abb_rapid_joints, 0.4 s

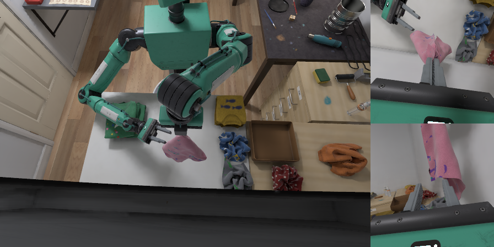R joints 46 47 -51 114 2 8 -116, 608 -81 215, 46 84 31, 87 -48 2, 40. L joints 126 -4 -97 33 119 -114 35, 661 -5 441, 0 0 -100, 11 99 0, 2. Torso joints 477. Base. Camera 852 -2 970, -37 1 -93, 6 100 -1
T_ROB_R: MoveAbsJ [46.0,47.3,-50.7,114.4,1.6,8.2,-115.8], vmax, fine, tool0;
T_ROB_R: g_MoveTo 39.6;
T_ROB_L: MoveAbsJ [126.1,-4.1,-97.2,32.8,118.6,-114.5,34.7], vmax, fine, tool0;
T_ROB_L: g_MoveTo 2.1;
Set_torso [476.6];
Set_base [0.0,0.0,0.0];

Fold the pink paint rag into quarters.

T_ROB_R: MoveAbsJ [47.5,48.1,-52.9,114.4,12.5,8.4,-126.0], vmax, fine, tool0;
T_ROB_L: MoveAbsJ [126.1,-4.1,-97.2,32.9,118.6,-114.4,34.8], vmax, fine, tool0;
T_ROB_L: g_MoveTo 0.4;
Set_base [0.0,0.1,0.0];
